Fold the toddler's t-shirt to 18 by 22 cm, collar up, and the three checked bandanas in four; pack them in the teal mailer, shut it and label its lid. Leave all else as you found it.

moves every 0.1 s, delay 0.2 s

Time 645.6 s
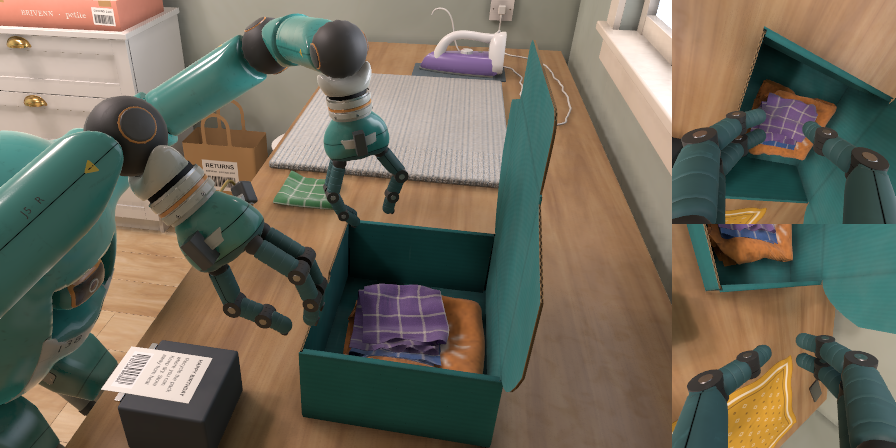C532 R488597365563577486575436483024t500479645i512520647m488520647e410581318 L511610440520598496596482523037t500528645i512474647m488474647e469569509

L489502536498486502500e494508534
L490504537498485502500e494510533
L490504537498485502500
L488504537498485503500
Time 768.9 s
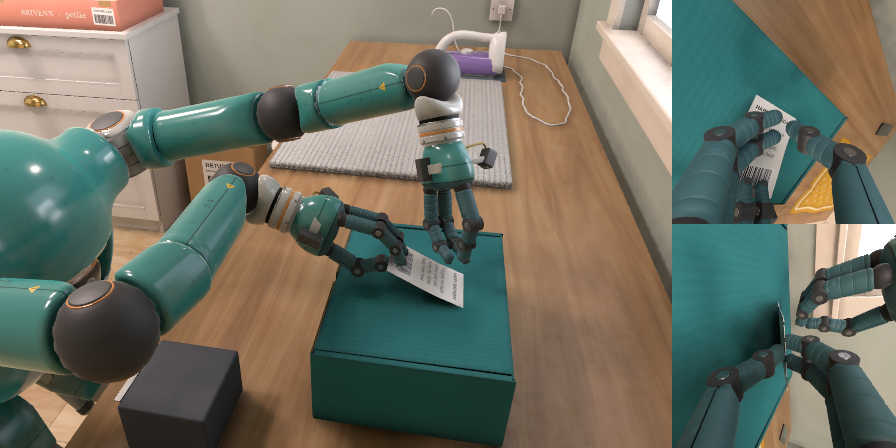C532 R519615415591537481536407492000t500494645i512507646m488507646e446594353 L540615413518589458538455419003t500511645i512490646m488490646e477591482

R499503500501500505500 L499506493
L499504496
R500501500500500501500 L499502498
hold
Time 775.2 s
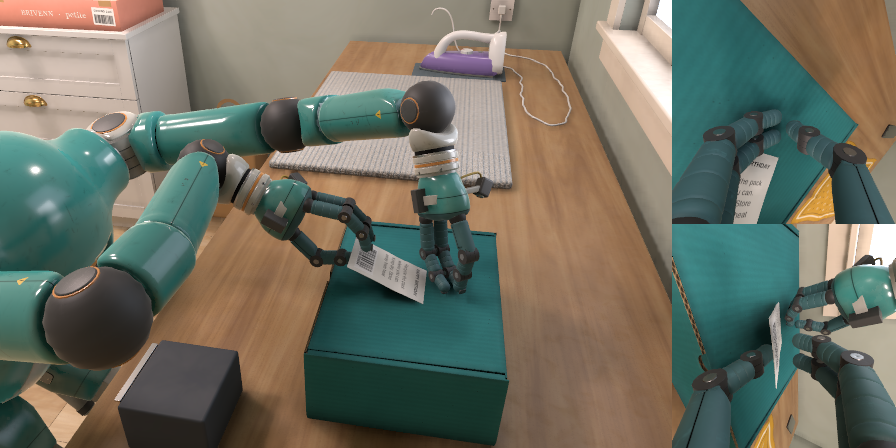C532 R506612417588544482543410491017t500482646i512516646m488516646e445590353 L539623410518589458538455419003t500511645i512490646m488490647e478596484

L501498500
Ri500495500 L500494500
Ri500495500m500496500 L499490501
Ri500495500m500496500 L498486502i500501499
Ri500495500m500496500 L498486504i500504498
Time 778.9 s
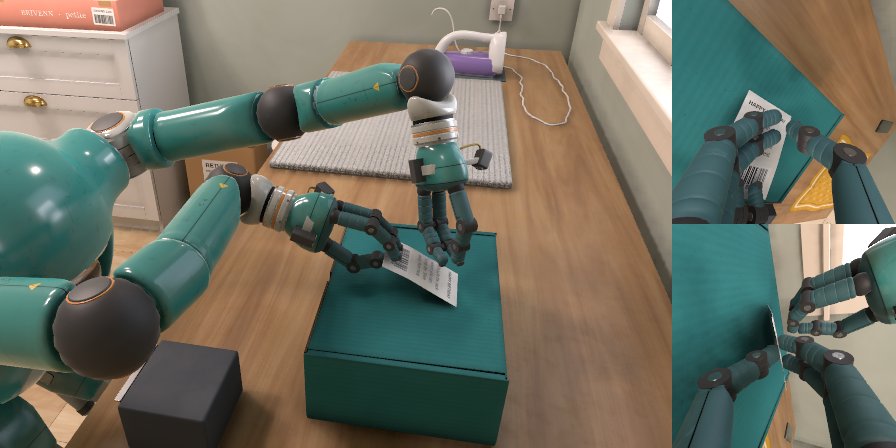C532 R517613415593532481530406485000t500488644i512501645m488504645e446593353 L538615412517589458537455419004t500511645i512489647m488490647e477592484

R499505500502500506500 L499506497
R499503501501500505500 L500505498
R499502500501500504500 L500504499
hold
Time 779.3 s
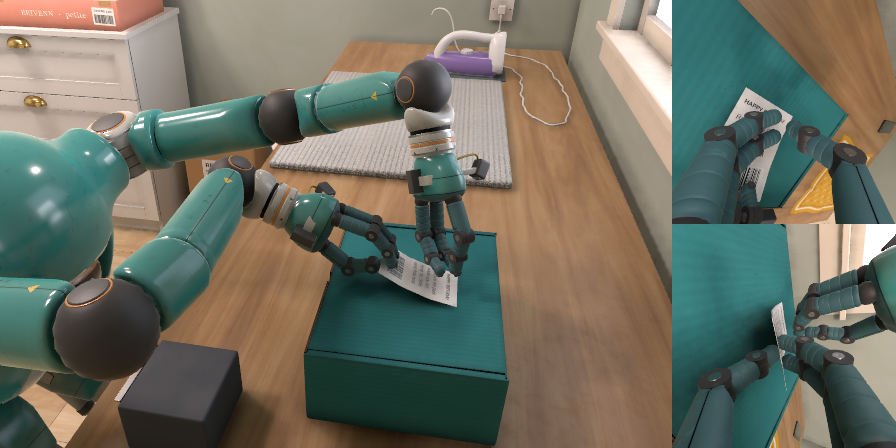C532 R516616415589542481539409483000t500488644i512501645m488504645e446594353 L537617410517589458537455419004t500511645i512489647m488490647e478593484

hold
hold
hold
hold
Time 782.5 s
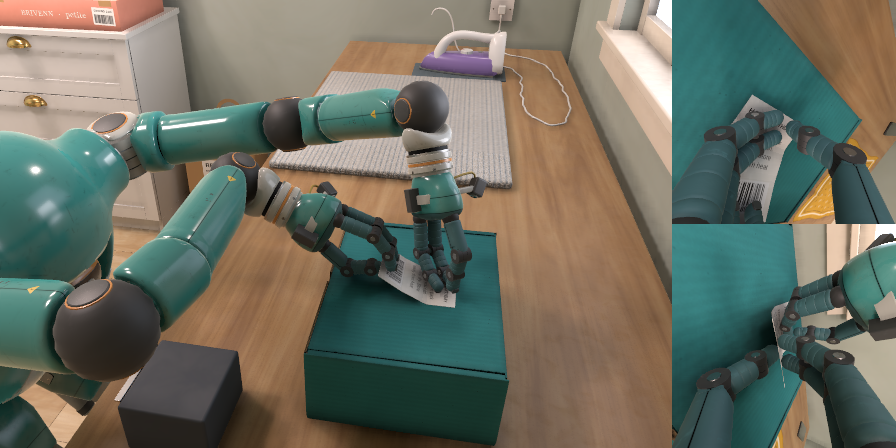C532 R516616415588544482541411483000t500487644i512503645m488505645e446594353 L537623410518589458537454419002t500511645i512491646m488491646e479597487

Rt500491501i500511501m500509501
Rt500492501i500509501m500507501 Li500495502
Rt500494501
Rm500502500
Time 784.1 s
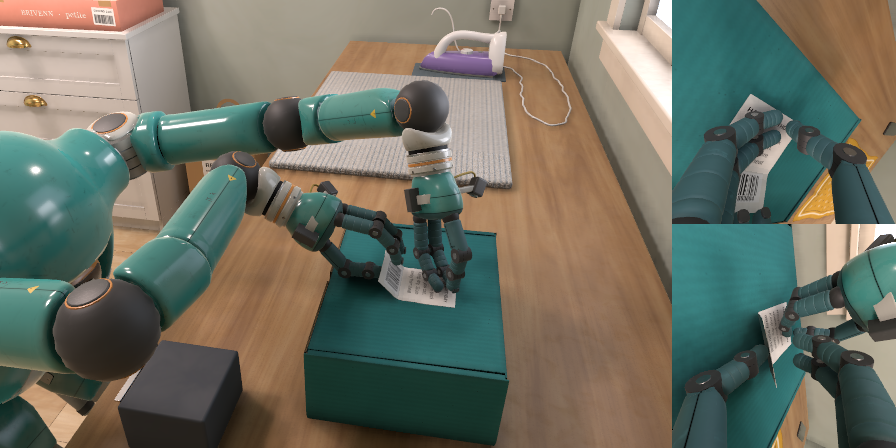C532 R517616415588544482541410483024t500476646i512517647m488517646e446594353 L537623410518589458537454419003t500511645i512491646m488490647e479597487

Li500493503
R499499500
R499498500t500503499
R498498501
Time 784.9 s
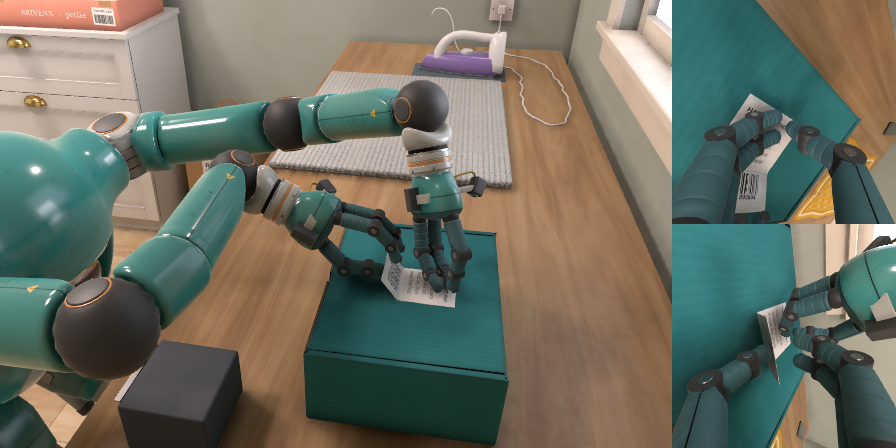C532 R516615416588544482541410483020t500479645i512517647m488517646e446593353 L537623410518589458537454419003t500511645i512490647m488490647e479597487

R495500501 Lm500499500
Li500493502
hold
hold
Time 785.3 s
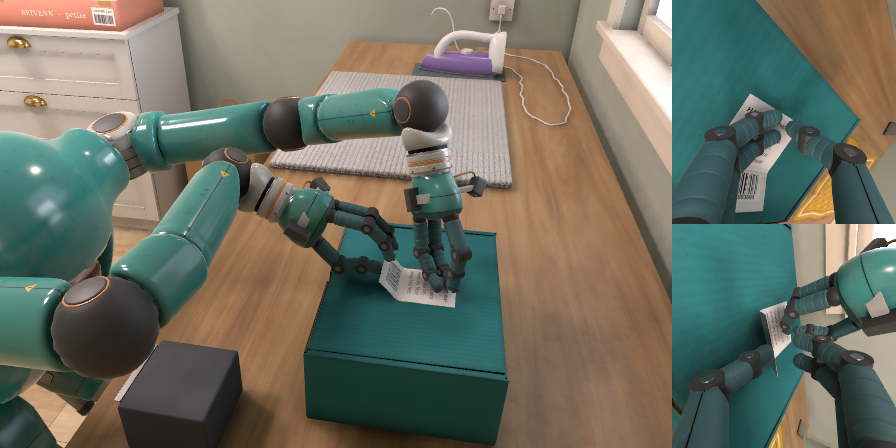C532 R513615416588544482541410483018t500482645i512517647m488517646e446593353 L537623410518589458537454419003t500511645i512490647m488490647e479597487

R497498501t500491501i500509500m500509500
R492495501t500482501i500517500m500518500 L500502500
R488491501499500500500t500475500i500524500m500525500e497490499
R485488499499499501500t500473500i500527500m500527500 L500501500m500500499
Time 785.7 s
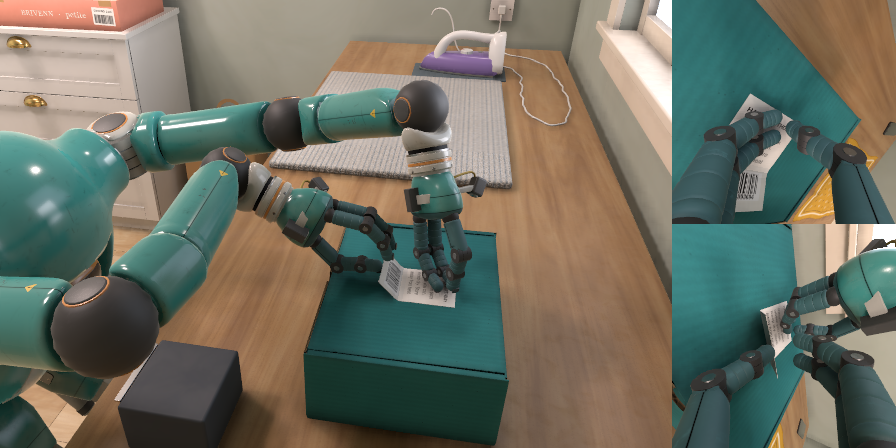C532 R512614416588544482541410483025t500478645i512521647m488521646e445592353 L537623410518589458537454419003t500511645i512490647m488490647e479597486

R483485497498498503500t500474500i500527500m500526500 L498501501m500500499
R482484492497498505500 L495501501m500501500
R482483489497499505500t500491499i500510499 L492502502
R483484488497498505500 L489502502
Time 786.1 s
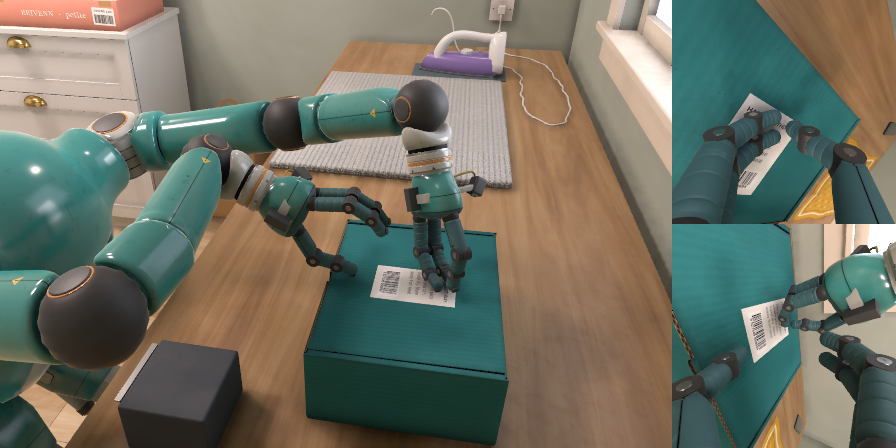C532 R506609415587546482544411486088t500446646i512552647m488552647e443587351 L537623410518589458537454419004t500511645i512489647m488490646e479597487

R484486486498498504500 L488502503
R483487485500499505500 L488501502i500495502
R483488485501499505500 L488501502
R482488484501498505500e485492483 L489502502
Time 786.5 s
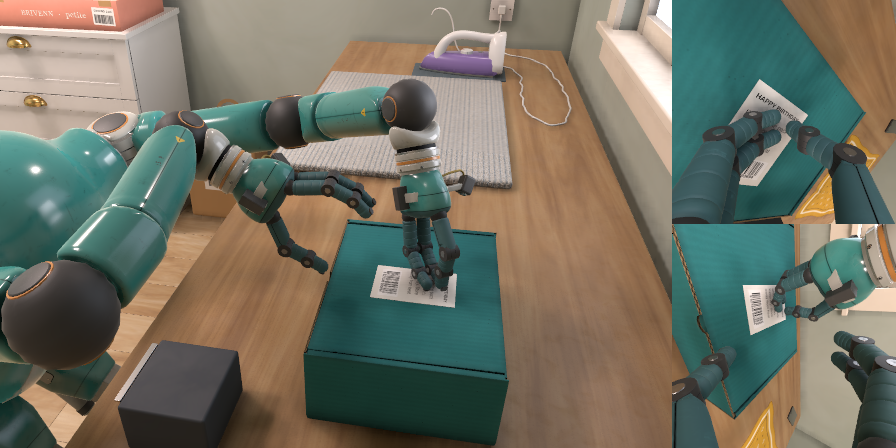C532 R498603410584551483550414490099t500441645i512558647m488557647e438583345 L532623411518589458537454419004t500511645i512489647m488490647e480598492

R483489483500499505500e484491482 L493502502i500496501
R483490482501499505500 L495503501i500496501
R484492482501499505500
R485493481501499505500 L499503500i500496502
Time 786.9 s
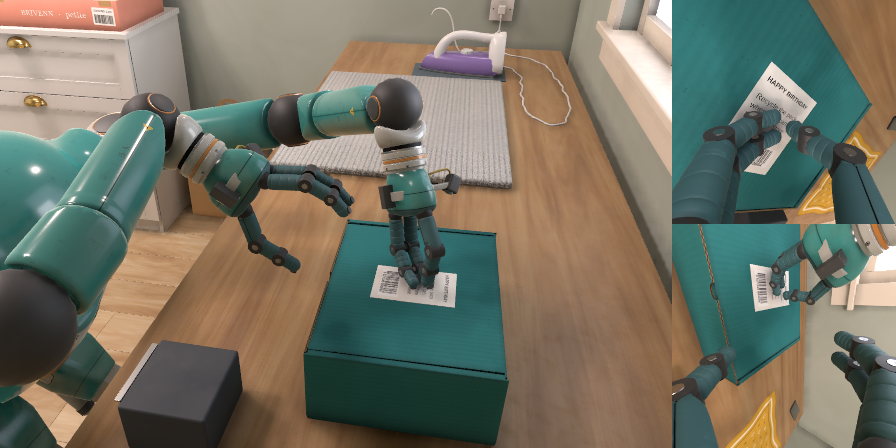C532 R490598403581558486557418490099t500441645i512558647m488557647e431580337 L528623412518589458537454419004t500511645i512489647m488490647e480598495

R486494480500499505500
R486495479500499505500
R487495479501499505500
R487496479501500505500
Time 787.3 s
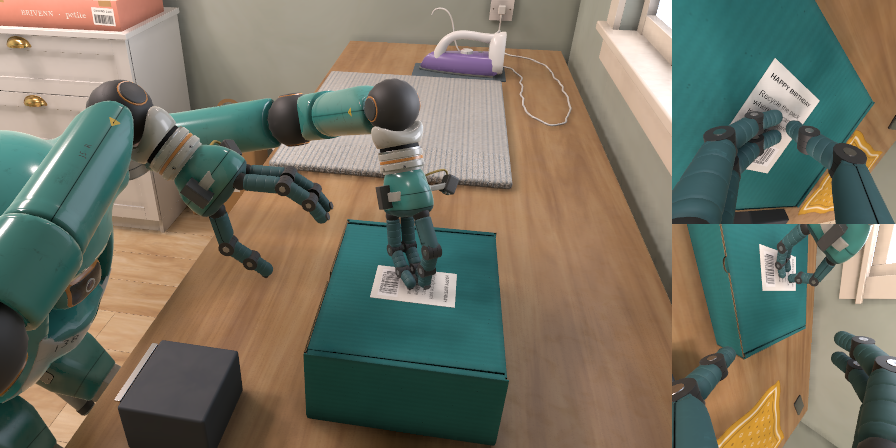C532 R483595394576563488563423490099t500441645i512558647m488557647e424580330 L528623412518589458537454419003t500511645i512491646m488490647e480599496

R488497479500500504500 L500501499
R490497480500499504500 L499500500
R493498484501500504500e484499489 L496500500
R495499489 L493500501i500495502
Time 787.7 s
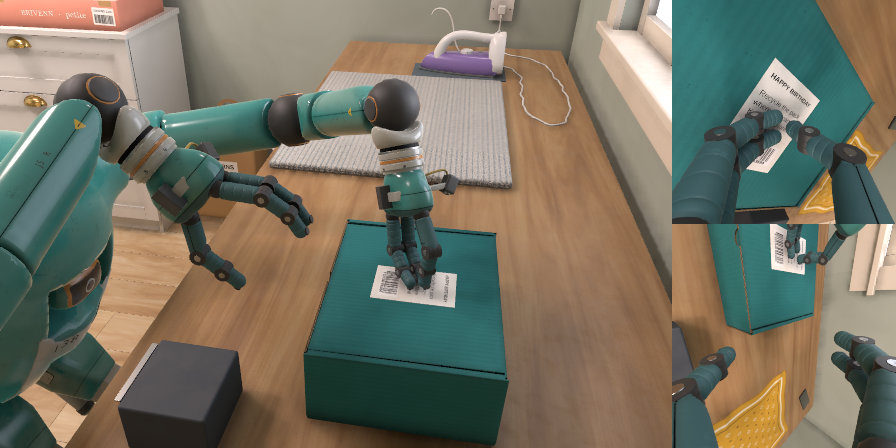C532 R477593385572568489568427490099t500441645i512558647m488557647e416581323 L528623412517589458537454419003t500511645i512490647m488490647e480598496

R497499495500500501500 L491501502
L491501502500499500500
L490501501
L490501502i500496501
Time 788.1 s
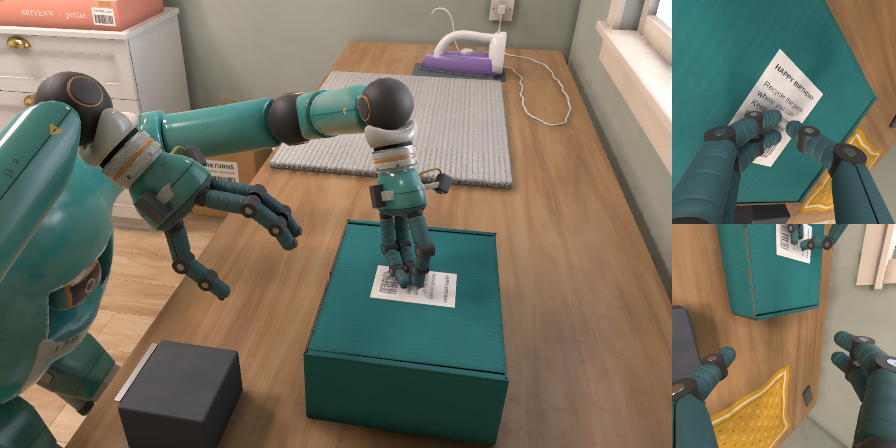C532 R475593381570571490570429490099t500441645i512558647m488557647e413580321 L524623412518589458537454419003t500511645i512490647m488490647e480599498

L490501502
L491501502
L494501501
L496501500
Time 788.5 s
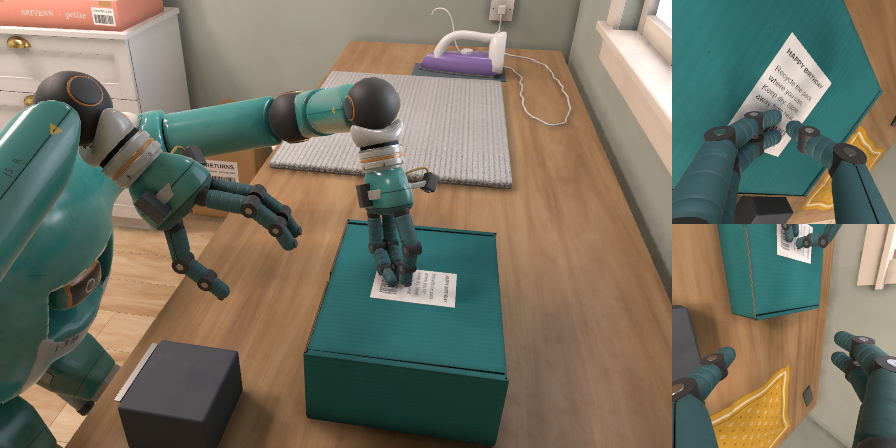C532 R475593381570571490570429490099t500441645i512558647m488557647e413580321 L520623413518589458538454419003t500511645i512489647m488490647e480599501

L498502500i500496501
hold
L500502500
hold
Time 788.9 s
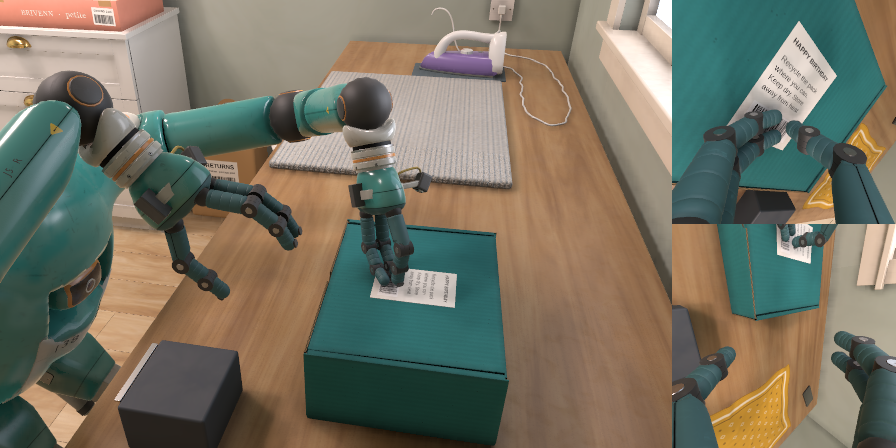C532 R475593381570571490570429490099t500441645i512558647m488557647e413580321 L519624413518589458538454419003t500511645i512490646m488490647e480599502

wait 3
Li500495502
hold
hold
L500497499t500509500i500485502m500491500
L500491500t500517500i500474501m500483500
L500483502t500524500i500467499m500476500
L499478505t500527500i500464496m500473500
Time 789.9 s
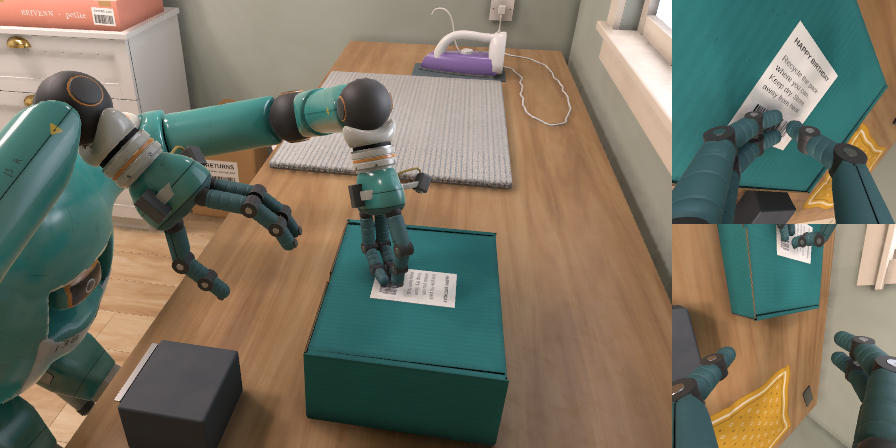C532 R475593381570571490570429490099t500441645i512558647m488557647e413580321 L519623413518589458538455419012t500515645i512485647m488487647e480599501

L497475510t500527500i500475498m500472500
L496475515500501500500t500525500i500482500m500474500
L495479518i500492501
L495483519500502500500m500491499
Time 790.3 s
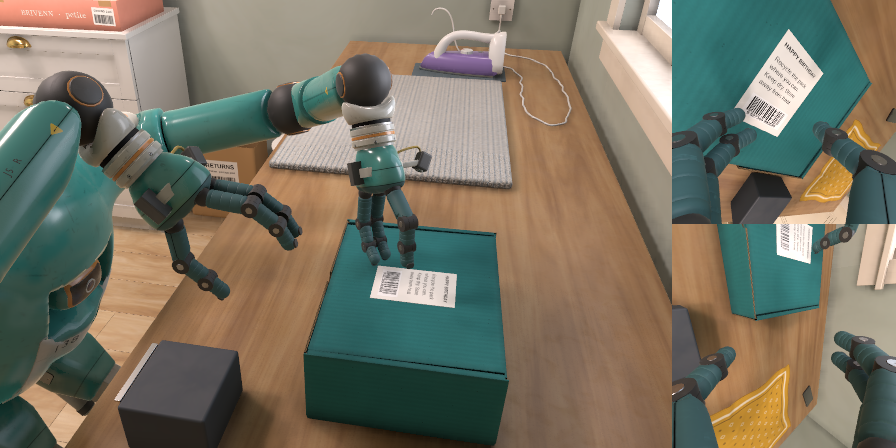C532 R475593381570571490570429490099t500441645i512558647m488557647e413580321 L518613417518589458538455419078t500547646i512447645m488455647e479594503

L495486521500503499500
L494488523500504499500
L492490525500504500500
L491491526500504500500
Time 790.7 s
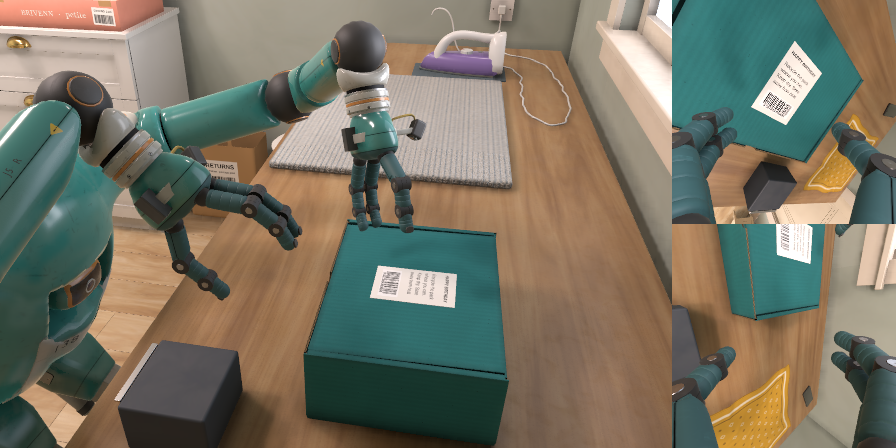C532 R475593381570571490570429490099t500441645i512558647m488557647e413580321 L516606425517589457534454418099t500559646i512442646m488443647e478592510

L491491528500504499500
L491492528500505500500
L491493529500505500500
L490494529500504500500
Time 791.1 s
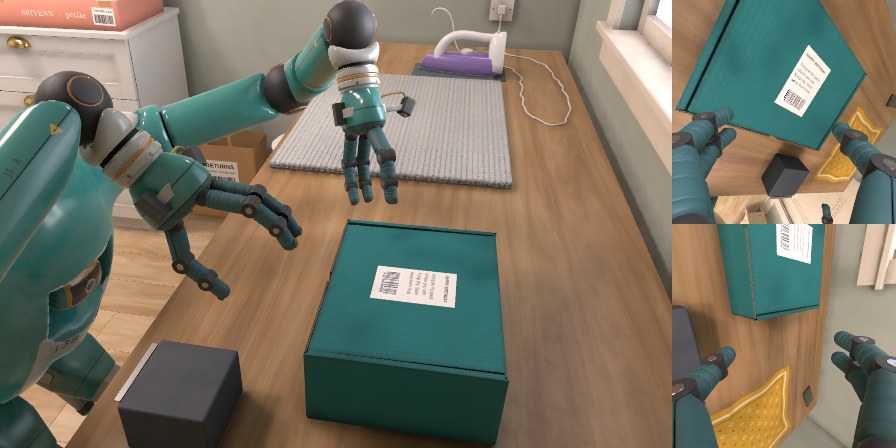C532 R475593381570571490570429490099t500441645i512558647m488557647e413580321 L512602437515589456529453416100t500559646i512442646m488442647e475592520

L490495528500504500500
L490495527500504500500
L490495527500505500500
L490496527500506500500
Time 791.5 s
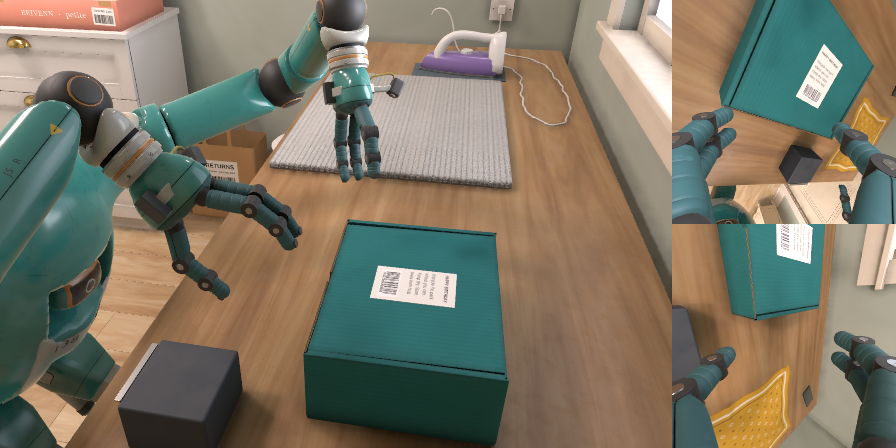C532 R475593381570571490570429490099t500441645i512558647m488557647e413580321 L508599449512588455524453415100t500559646i512442646m488442647e471592530

L490497527500506500500
L490497526500505500500
L490497526500505500500
L490497526500505500500
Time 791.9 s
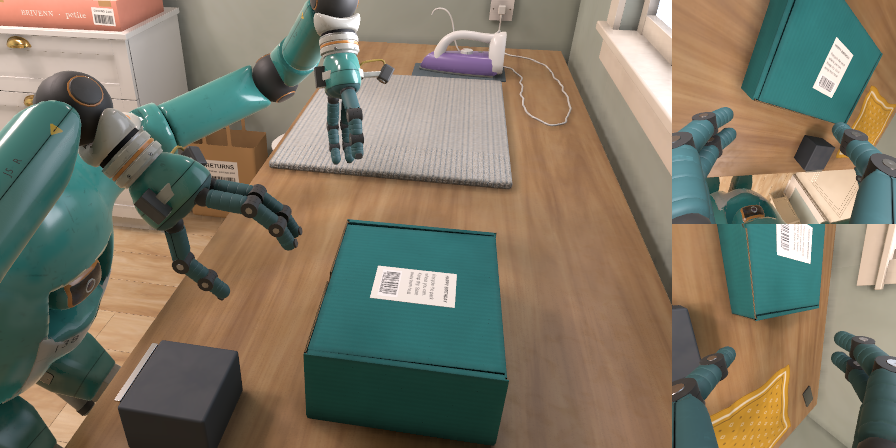C532 R475593381570571490570429490099t500441645i512558647m488557647e413580321 L503598461509588454516453413100t500559646i512442646m488442647e467593539

L490498525500505500500
L491499522500505500500
L493500518501504500500
L495500512
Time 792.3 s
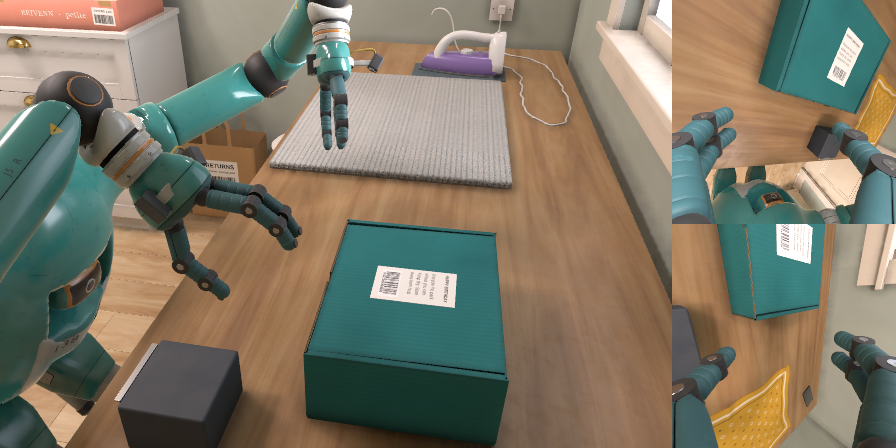C532 R475593381570571490570429490099t500441645i512558647m488557647e413580321 L499596472506588453510452413100t500559646i512442646m488442647e461593547

L497500506500501501500
hold
hold
hold
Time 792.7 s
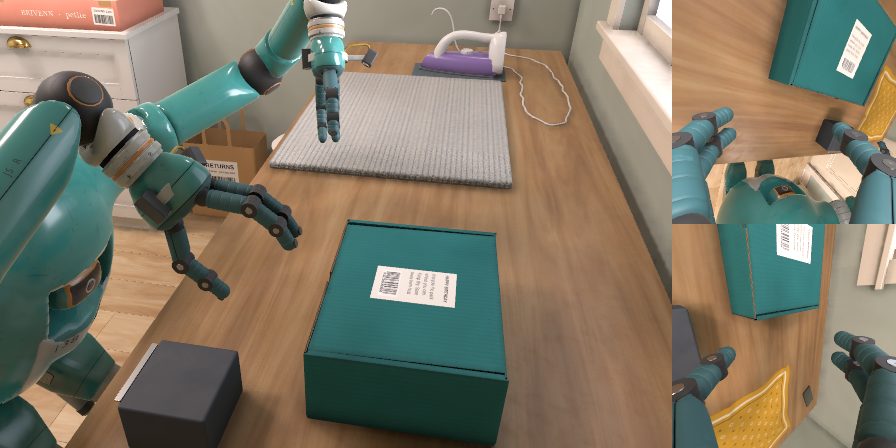C532 R475593381570571490570429490099t500441645i512558647m488557647e413580321 L497596477504588453508453412100t500559646i512442646m488442647e459594549

hold
hold
hold
hold
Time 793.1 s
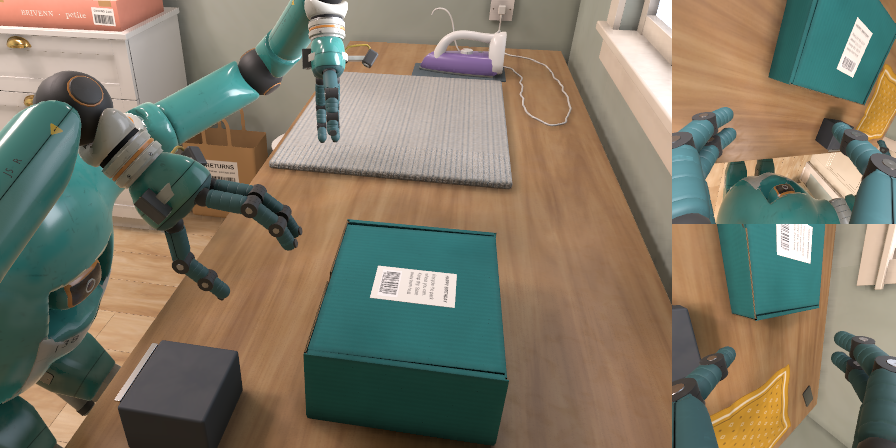C532 R475593381570571490570429490099t500441645i512558647m488557647e413580321 L497596477504588453508453412100t500559646i512442646m488442647e459594549

hold
hold
hold
hold
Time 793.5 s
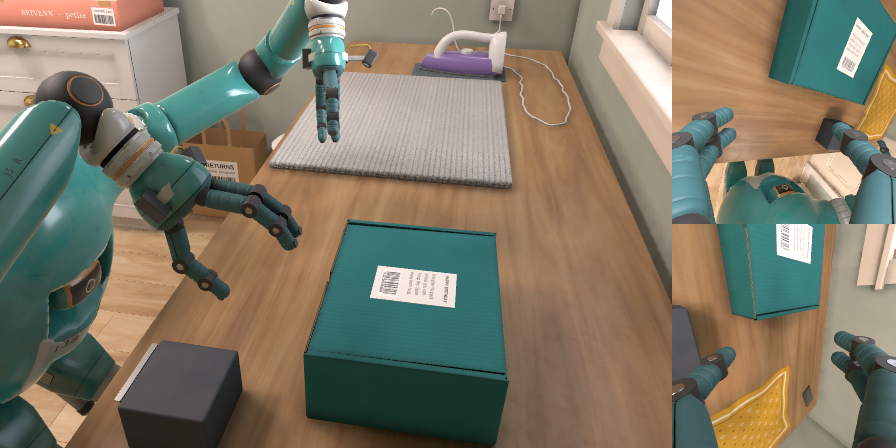C532 R475593381570571490570429490099t500441645i512558647m488557647e413580321 L497596477504588453508453412100t500559646i512442646m488442647e459593549

hold
hold
hold
hold
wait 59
done
